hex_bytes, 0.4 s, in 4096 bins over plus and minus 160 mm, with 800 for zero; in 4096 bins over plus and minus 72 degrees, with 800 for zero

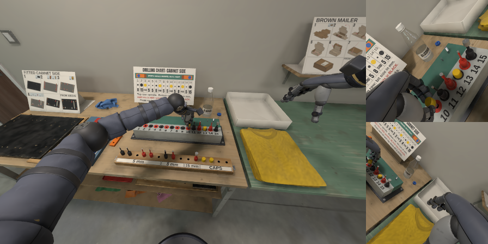R 397 244 348, 0 100 0, -18 0 98, 96, tips 15 -12 123, 21 106 124, 4 106 125, -13 107 122, -28 104 102. L 32 466 516, 0 100 0, -46 0 -89, 12, tips 15 -33 124, 21 -62 126, 4 -59 125, -13 -55 122, -28 -56 109. Base. Camera 581, 0 66 75, 100 0 0

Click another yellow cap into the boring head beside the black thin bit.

8008008008008008000008008008008008008008008008008008008008008008007FF7FC859800800800FFF800800800800800800800800800800800800800800800800800800
